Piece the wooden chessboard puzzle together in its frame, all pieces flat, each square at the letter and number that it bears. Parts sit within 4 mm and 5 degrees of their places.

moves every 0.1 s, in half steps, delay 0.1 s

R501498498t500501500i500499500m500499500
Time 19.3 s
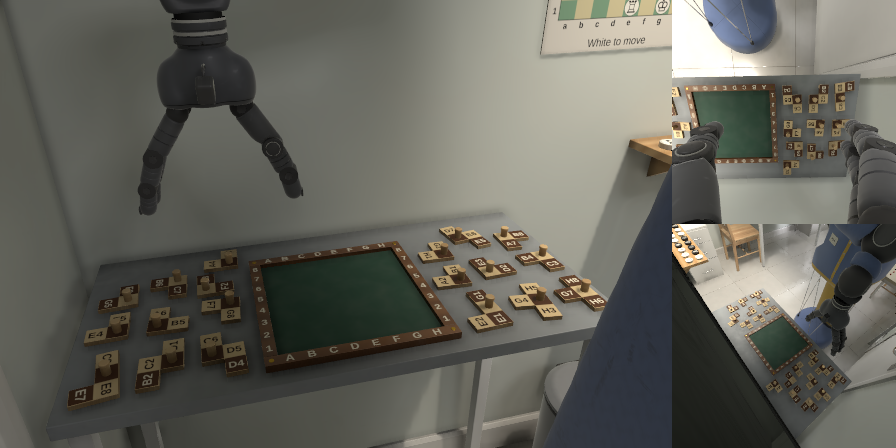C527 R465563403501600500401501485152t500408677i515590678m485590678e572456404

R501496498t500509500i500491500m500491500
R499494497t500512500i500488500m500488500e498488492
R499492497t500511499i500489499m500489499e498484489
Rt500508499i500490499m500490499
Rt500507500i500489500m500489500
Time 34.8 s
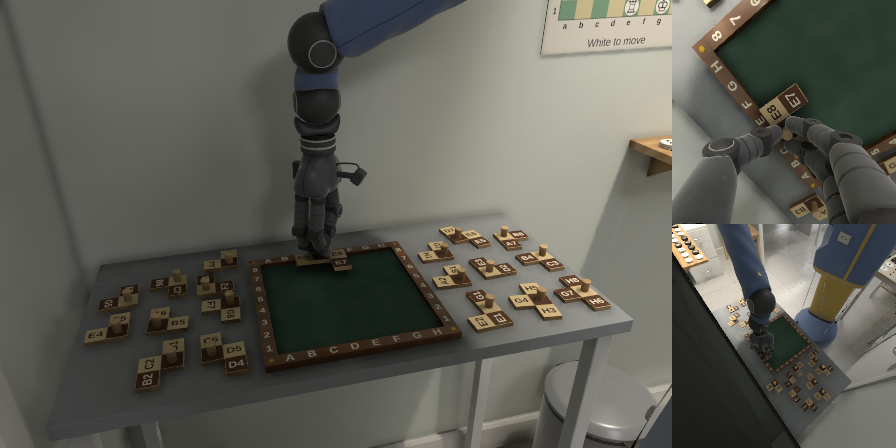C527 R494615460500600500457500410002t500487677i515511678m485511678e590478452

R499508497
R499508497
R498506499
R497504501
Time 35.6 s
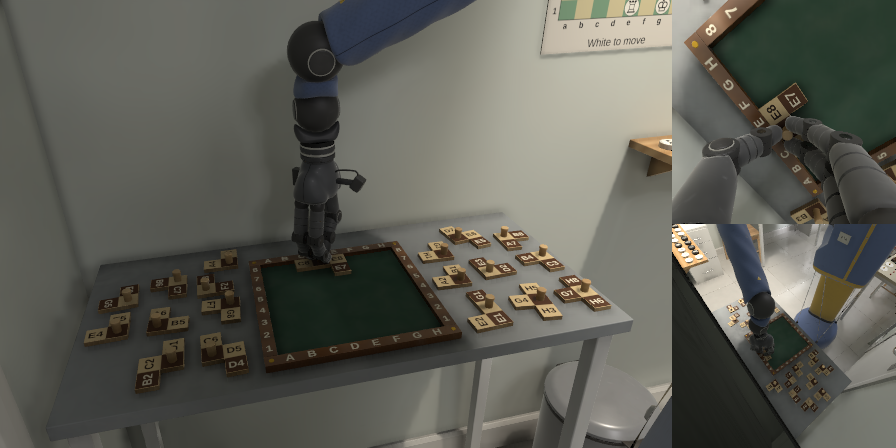C527 R494618460500600500457500410002t500487677i515511678m485511678e589480452

R499498497
Rm500498499
Rt500501499i500500499m500500499
Rt500498500i500503500m500503500
Rt500495500i500506500m500505500
Rm500505500
Ri500505501m500504500
Ri500502500m500502500
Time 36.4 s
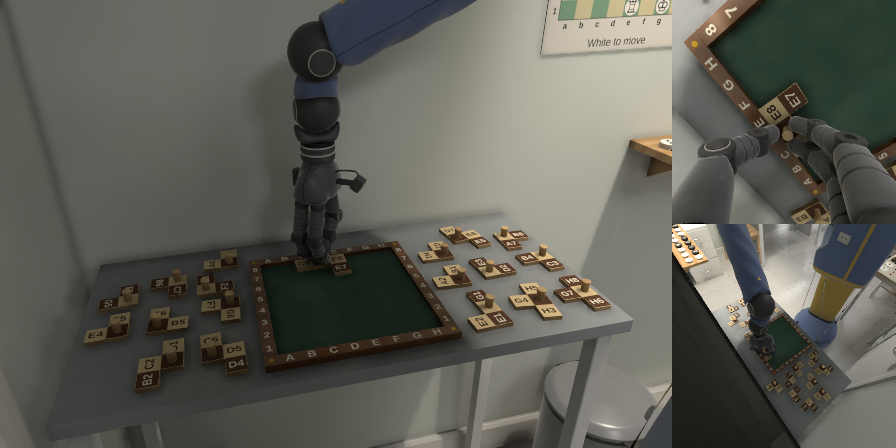C527 R494619460500600500457500410013t500482677i515517678m485517678e589480452

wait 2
R499486497t500492500i500507500m500507500
R501474498
R506462499502496501500
R518458498500490500500m500503500
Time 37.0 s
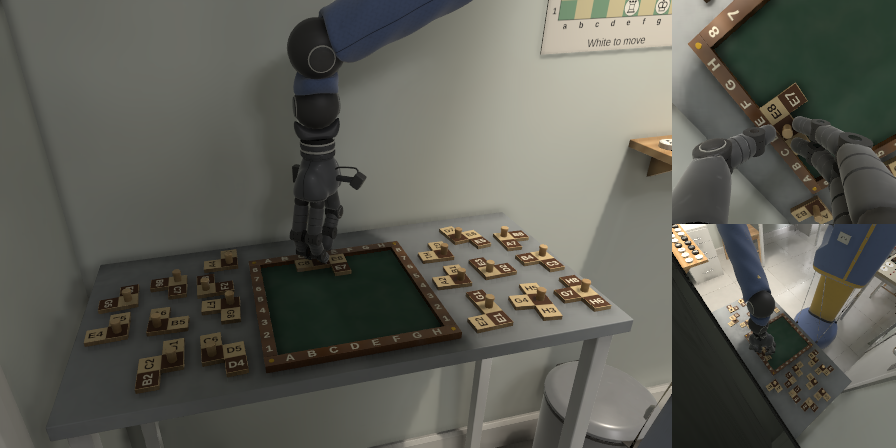C527 R494616460500600500457500410023t500476677i515522678m485522678e590479452

R546466500500474500500
R578478507500456500500e576496509
R607492510500440500500e601504511
R620496512501430498500
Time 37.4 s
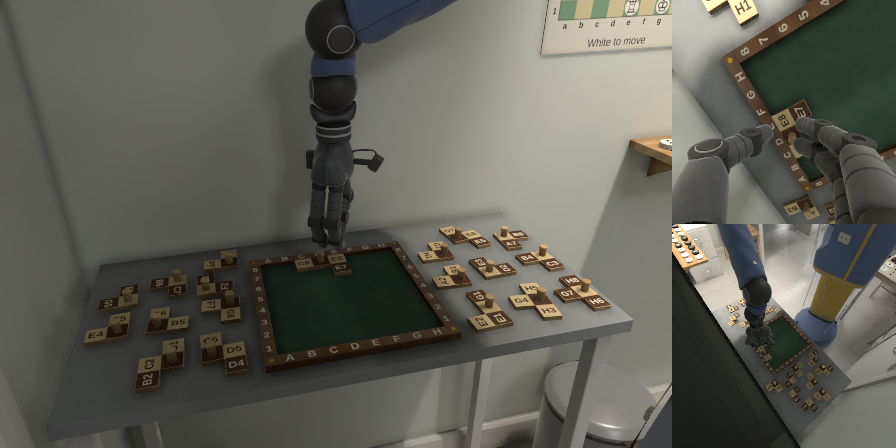C527 R505610461500600500479500402028t500474677i515524678m485524678e607474453

R623496512501426498500
R624496510501426498500
R623496512501426498500e606486488
R619498511501430498500e601488484
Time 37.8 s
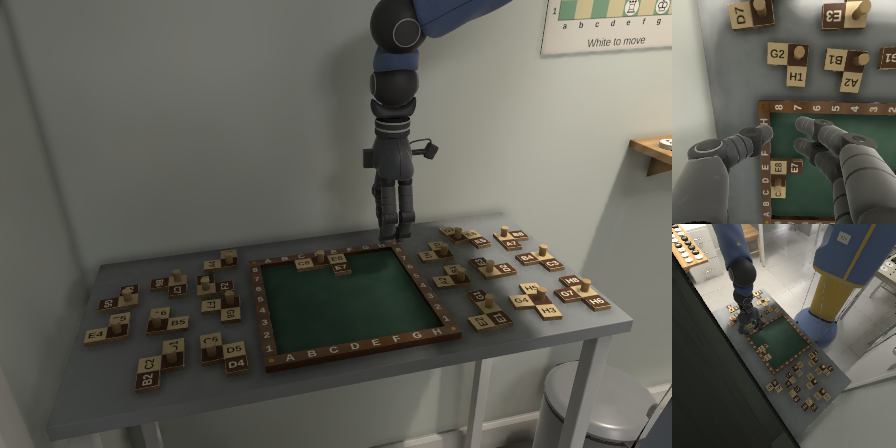C527 R532610464499600501532501405028t500474677i515524678m485525678e630471452

R596502508499444497500e593518491
R571504505499458497500e580546500
R539508503499476497500e548548504
R514506500e523538506
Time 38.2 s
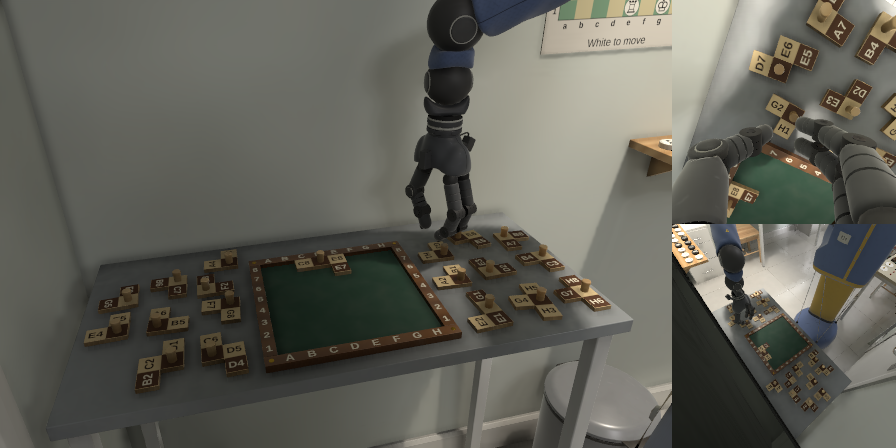C527 R550611467500600500565500424028t500474677i515524678m485525678e647476451

Re508528506
R499500497
R499498497e505516503
hold
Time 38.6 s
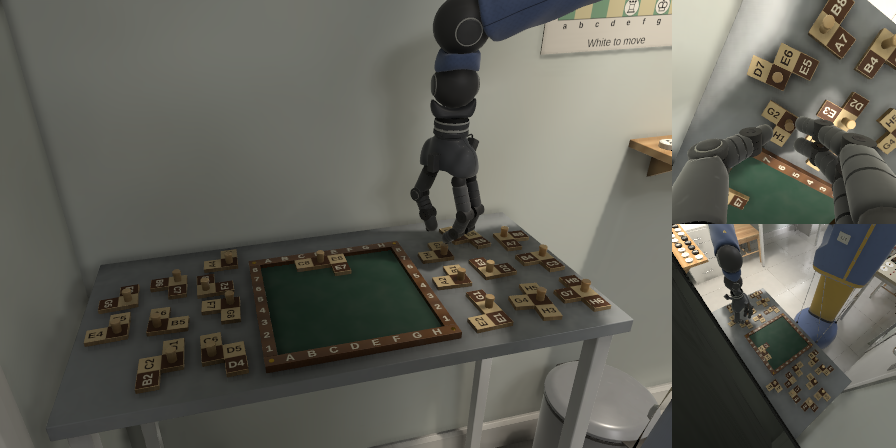C527 R551612467500600500566500425028t500474677i515524678m485525678e648479451

hold
hold
hold
hold
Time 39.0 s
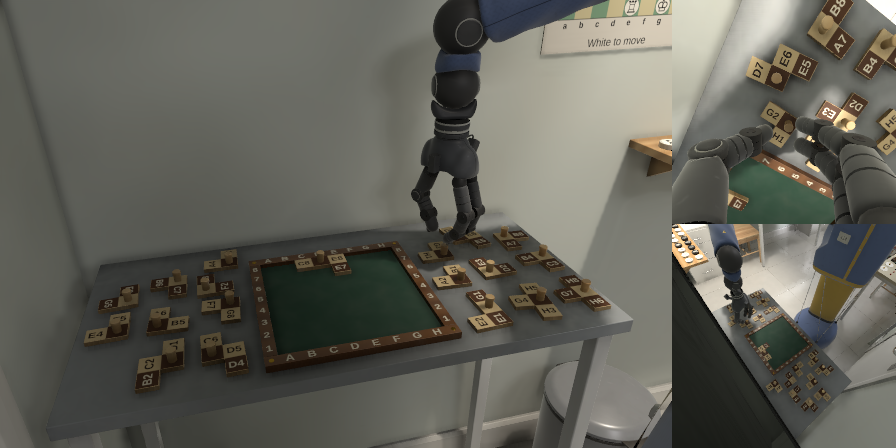C527 R551612467500600500566500425028t500474677i515524678m485525678e648480451

hold
R501506496t500504500i500496500m500496500
R500516493t500505500i500495500m500495500
R500526493t500505500m500495500
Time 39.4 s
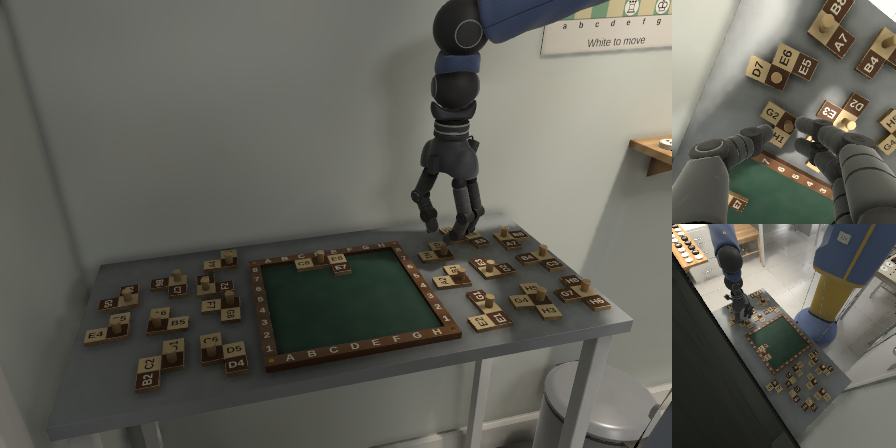C527 R551614466500600500566500425022t500477677i515521678m485522678e648481452

R501528496t500505500i500495500m500495500e503532507
R502524497t500505500i500495500m500495500e510542507
R502516497t500505500i500495500m500495500e511538505
R499508497t500505500i500495500m500495500
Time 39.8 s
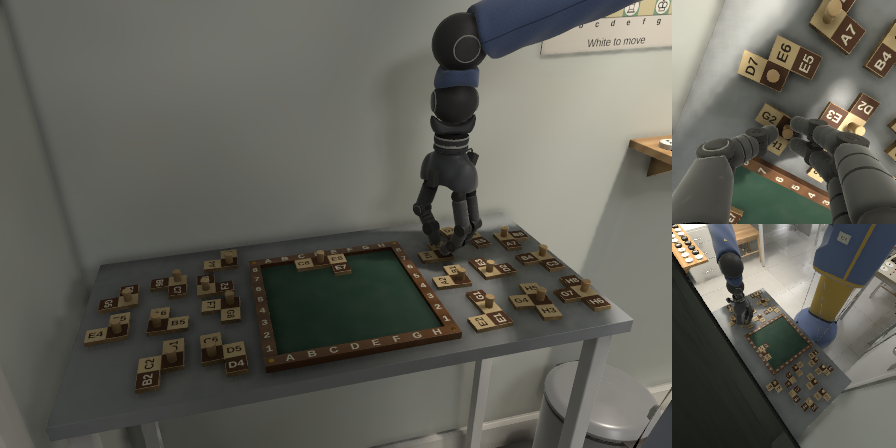C527 R551619466500600500566500425011t500483677i515516678m485516678e649488453

Rt500505500i500495500m500495500
Rt500505500i500495500m500495500
Rt500505500i500495500m500494500
Rt500499500i500495500m500499500
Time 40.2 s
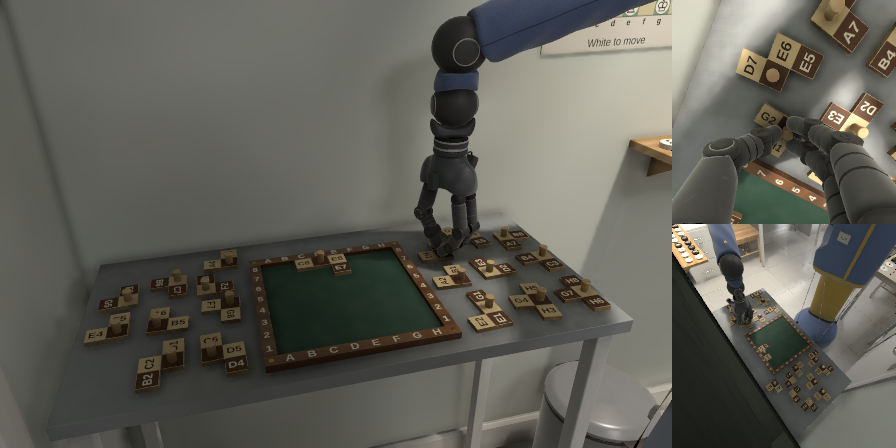C527 R551619466500600500566500425002t500487677i515511679m485512679e649488453

Rt500503499i500498499m500497499
Rt500503498m500498498
Rt500505499i500498499m500497499
R499494497
R499484497
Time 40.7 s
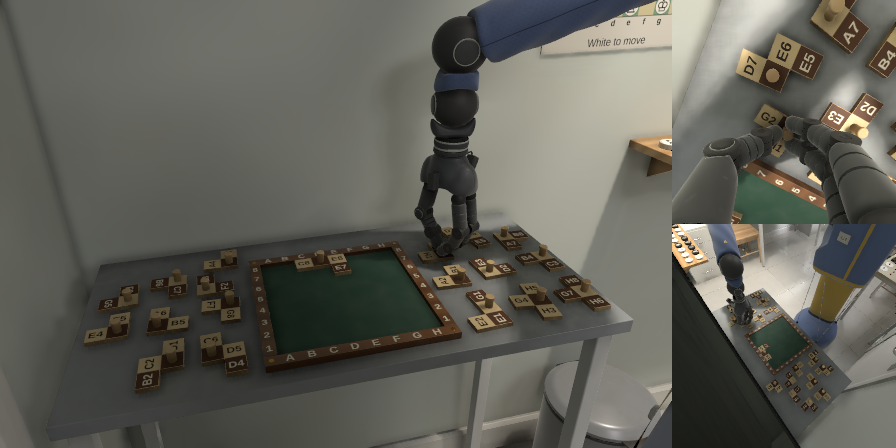C527 R551620466500600500566500425001t500487677i515511678m485511678e649488453

R499472497
R497458493500496500500
R494448484500488500500
R484454460500464500500
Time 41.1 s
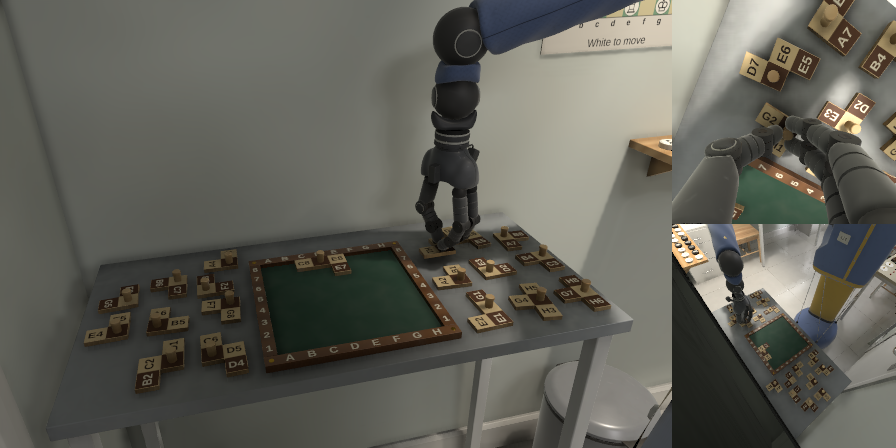C527 R551614465500600500567500426001t500488677i515511679m485511679e650485452

R475468434500438500500e481474499
R464484407501412498500e466474503
R458494391501396498500e452478506
R455498382500388500500e442482506
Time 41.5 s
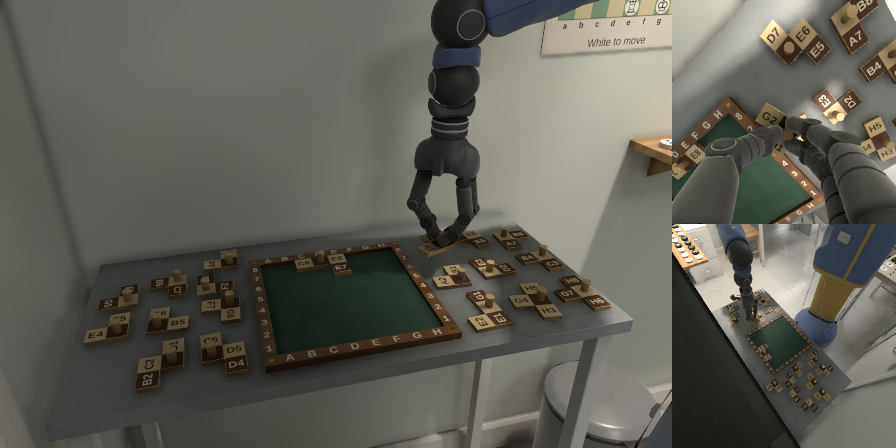C527 R547608454500600500591500458001t500488677i515511679m485511679e646480452

R455496382500386500500e438480506
R459498387500392500500e433484505
R461504398498402499500e435488506
R472514425498428499500
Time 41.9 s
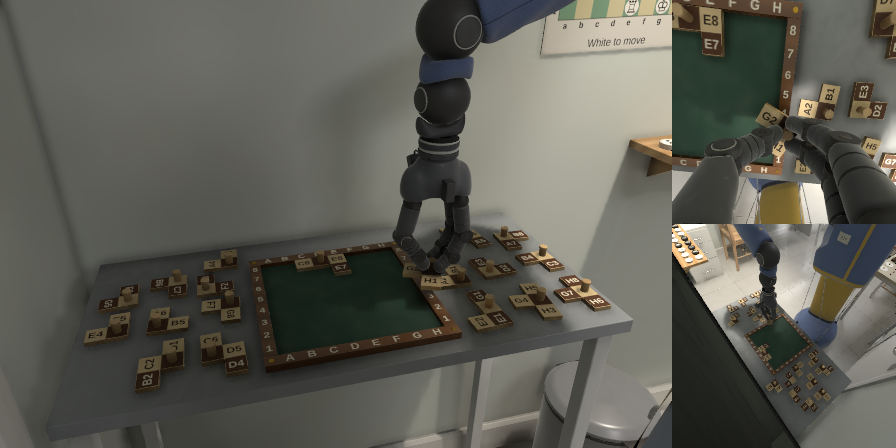C527 R537608427500600501589499545001t500488677i515511679m485511679e628475453

R483526454497456501500
R493528478499480502500
R498522492
R499510497
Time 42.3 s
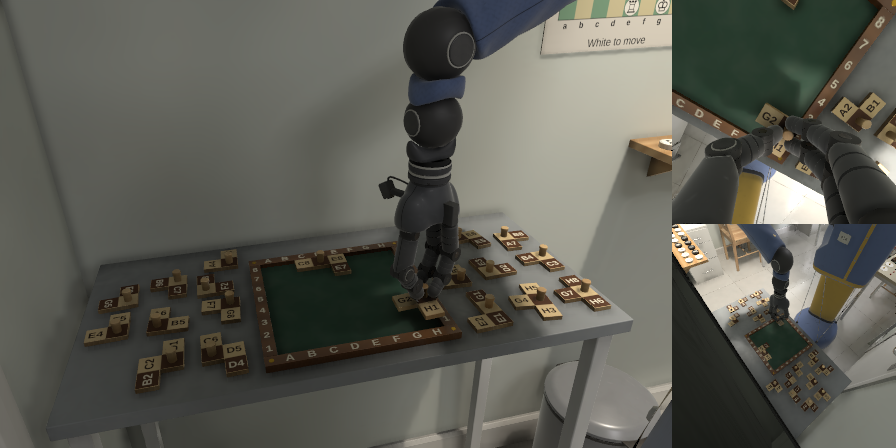C527 R534614419500600500573500568001t500488677i515511679m485511679e622477454

R499502497
hold
hold
hold
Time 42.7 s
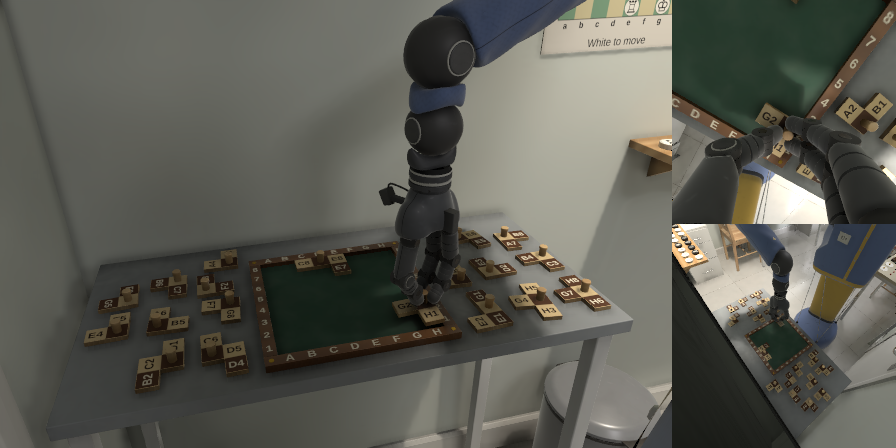C527 R534615419500600500573500568001t500488677i515511679m485511679e622478454

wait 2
R495496497
R493494495500502500500
R495496497
R498500496
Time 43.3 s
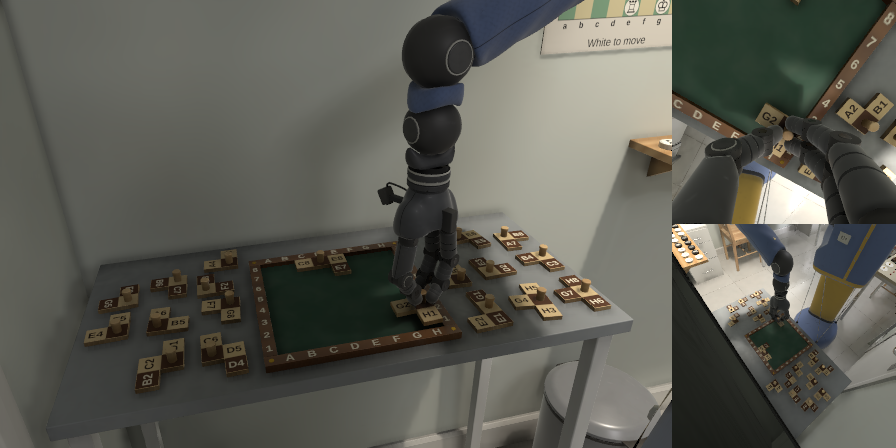C527 R533615419500600500574500568001t500488677i515511679m485511679e622478454

R499502497
R499502497
R499506497
R499510497
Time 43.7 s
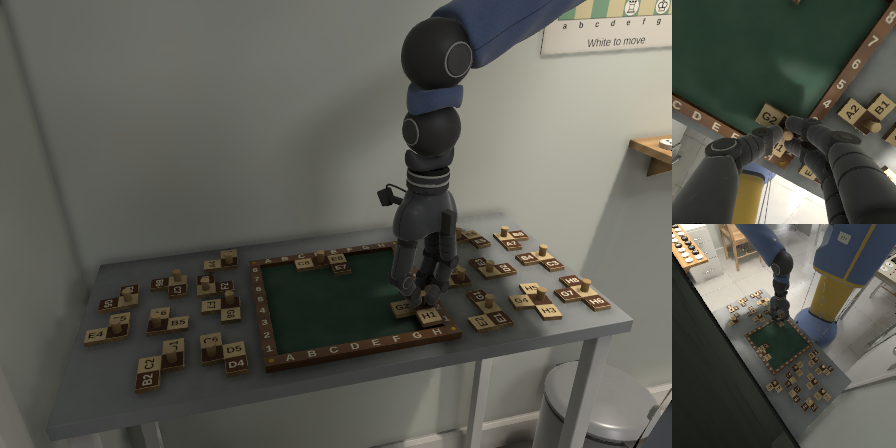C527 R533615419500600500574500568001t500488677i515511679m485511679e621478455

R501510498
R504506498
R504502498
R502500497
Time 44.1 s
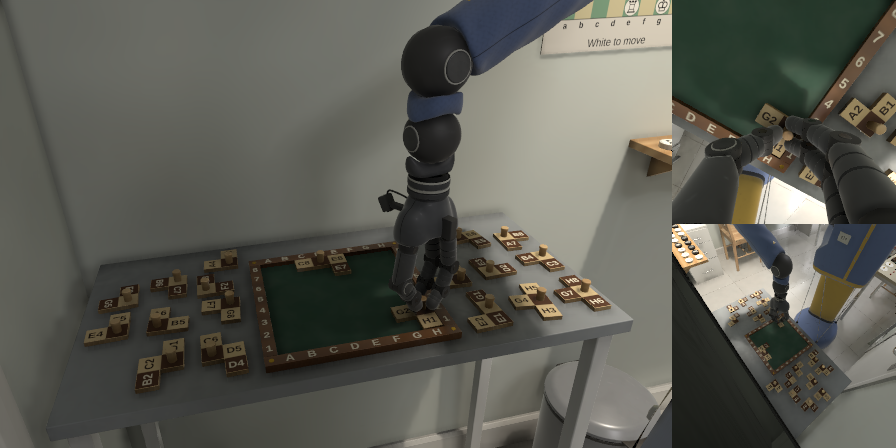C527 R534618419500600500574500568001t500488677i515511679m485511679e622480455

R499500497
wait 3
Rt500503499i500498499
Rt500499499i500501499m500501499
Rt500495499i500505499m500504499
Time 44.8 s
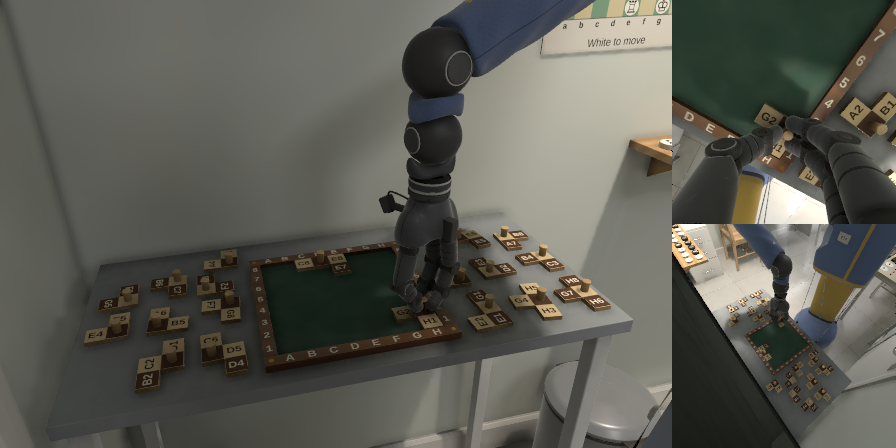C527 R534618419500600500574500568001t500488677i515511679m485512679e621481455

Rt500494499i500506499m500505499
Rm500505500
Rm500503500
Rm500501500
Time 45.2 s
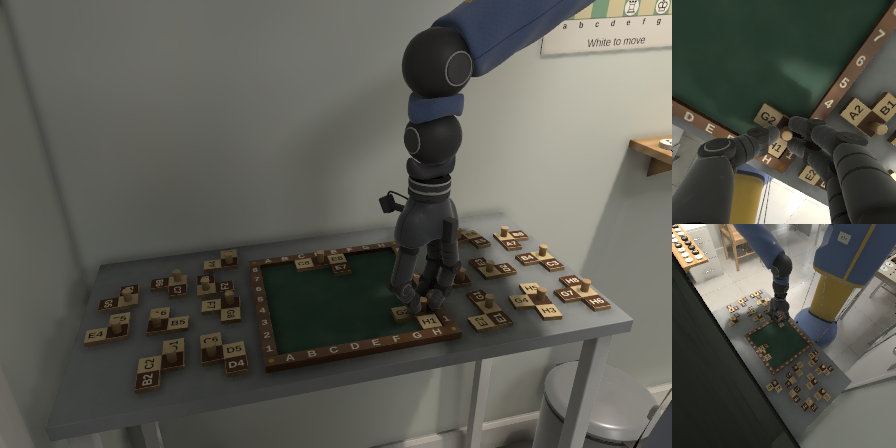C527 R534618419500600500574500568013t500482676i515517678m485517678e621481455

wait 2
R499486497t500492500i500508500m500508500
R501476498
R508464498t500494500m500506500e522476493
R520460499
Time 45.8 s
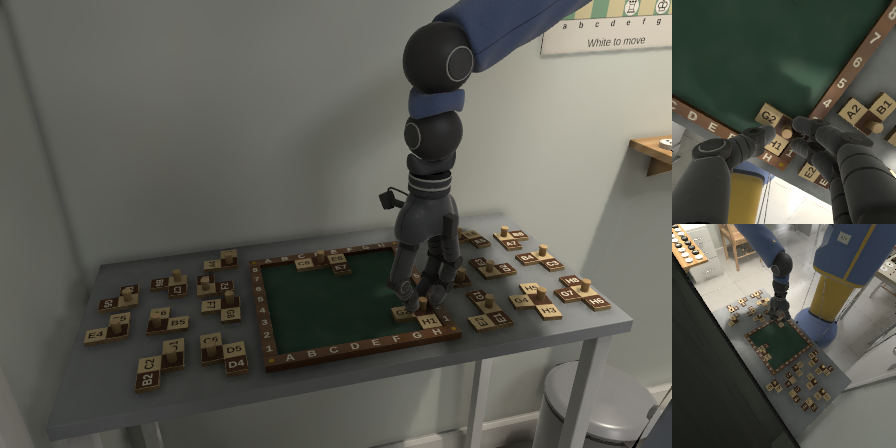C527 R534615419500600500574500568026t500475676i515523678m485523678e623478454

R551468504
R584482509500498500500
R613492512500496500500e630510480
R626496514501496498500e647512473
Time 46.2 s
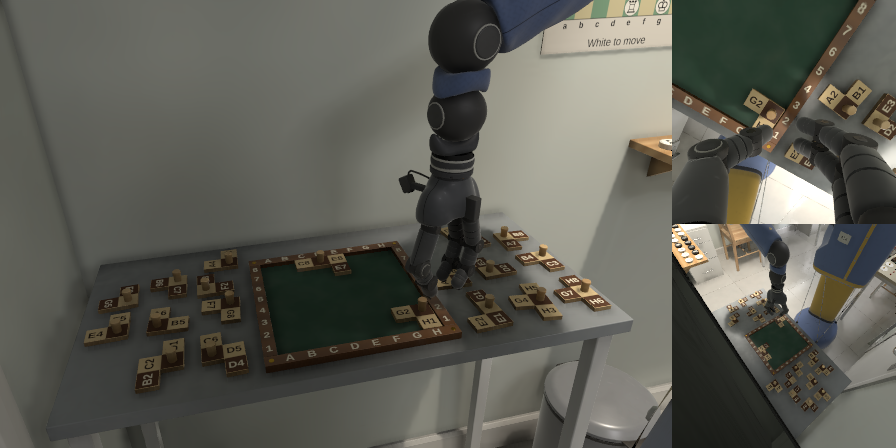C527 R547610420499600500573500568028t500474676i515525678m485524678e643476452

R631498515499496497500e651524463
R627498512499496497500e653532455
R610502513501496498500e634534454
R590508511e606536459
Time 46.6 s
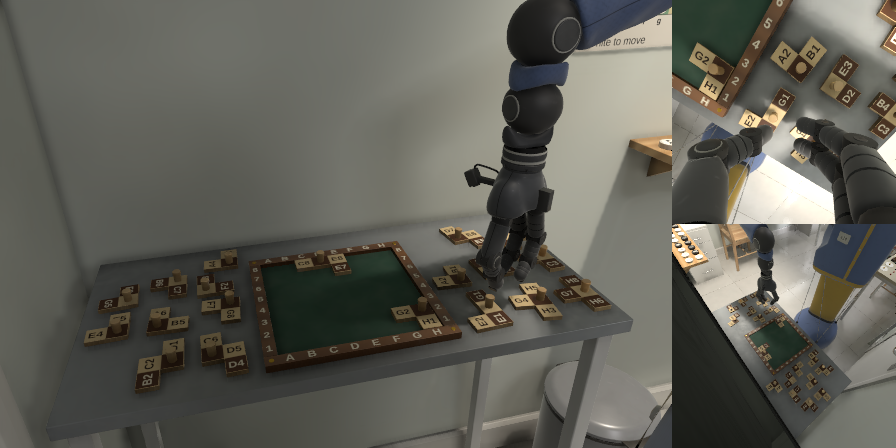C527 R574610424499600500571501570028t500474676i515525678m485524678e674482443

R554512506
R524512500
R506506499
R498502499
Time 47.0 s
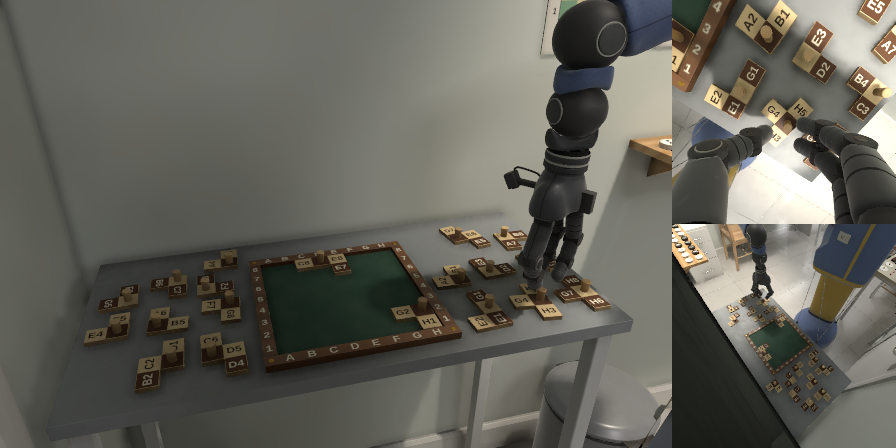C527 R584613425499600500570500571028t500474676i515525678m485524678e682486440

hold
hold
hold
hold
hold
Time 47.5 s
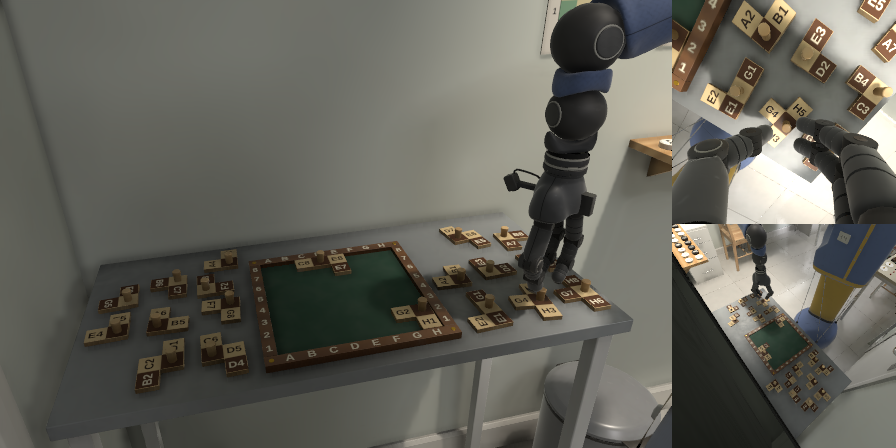C527 R584613425500600500570500571028t500474676i515525678m485524678e682486440

hold
R499506497t500505500i500496500m500495500
R501514496e504526501
R501520496m500495500e506536502
R499524497t500505500i500496500m500495500e508536503
R498520499t500505500i500496500m500495500e506526502
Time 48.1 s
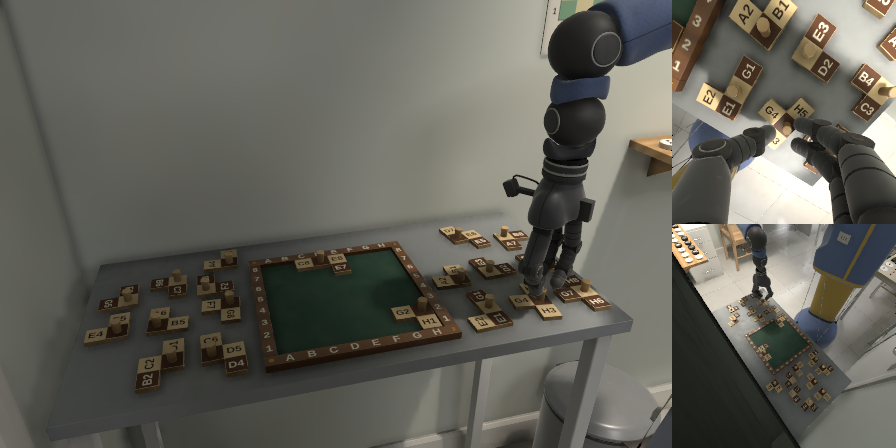C527 R584616425500600500570500571020t500479676i515522678m485520678e681489441

R498512499m500495500
R499504497t500505500i500496500m500495500
R499498497500500500500t500505500i500496500m500495500
Ri500496500m500495500
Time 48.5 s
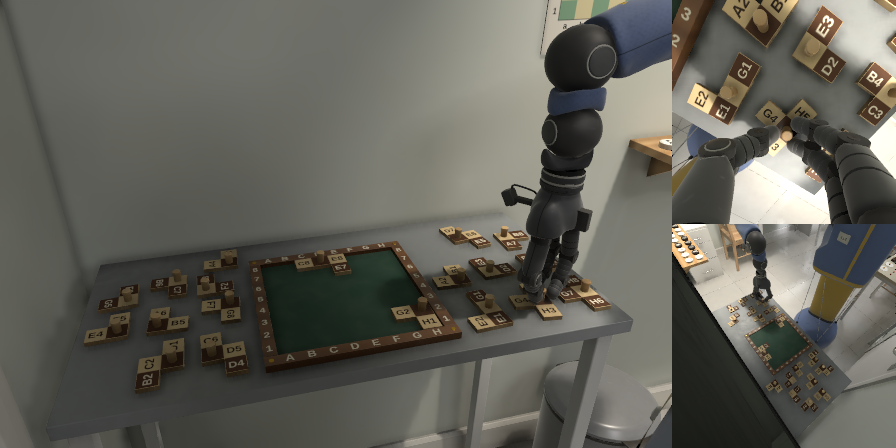C527 R584619425500600500570500571008t500485676i515517678m485514678e681492442

Rt500505500i500496500m500495500
Rt500499500i500496500m500495500
Rt500502499i500499500m500498499
Rm500500499
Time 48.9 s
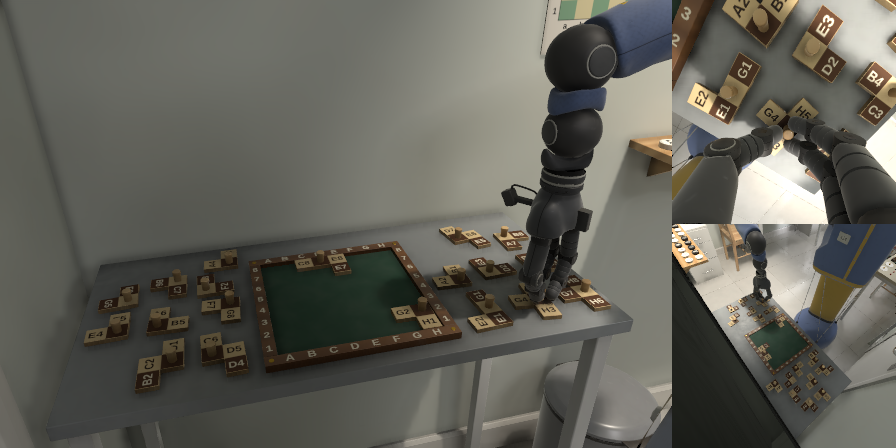C527 R584619425500600500570500571002t500487677i515514678m485509679e681492442

Rt500505499i500499500m500499499
R499496497
R499486497
R499472497
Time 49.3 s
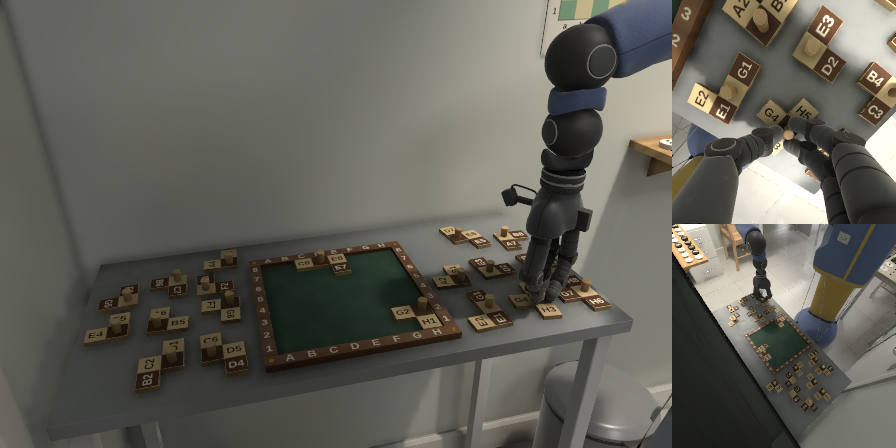C527 R584618425500600500570500571001t500489677i515515679m485510678e681492441

R494458498
R486450500500498500500
R458456505500496500500
R426470509500494500500e426466529
